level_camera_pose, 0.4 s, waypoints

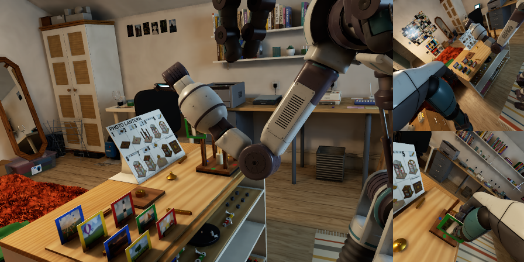R -32 299 1279, 8 100 4, 47 -7 88, 0, tips 22 49 153, 34 66 154, 9 64 154. L 95 -4 292, 0 100 0, 59 0 -81, 119, tips 22 14 152, 30 -130 154, 6 -130 154. Base. Camera 568, -2 25 97, 100 8 0
R492575570508600504547493588000t500500500i500500500m500500500 L524499323500600500559500419119t500500500i500500500m500500500 B500500500

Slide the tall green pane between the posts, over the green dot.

R509570583508600504546492588000t502521492i498492497m498488493
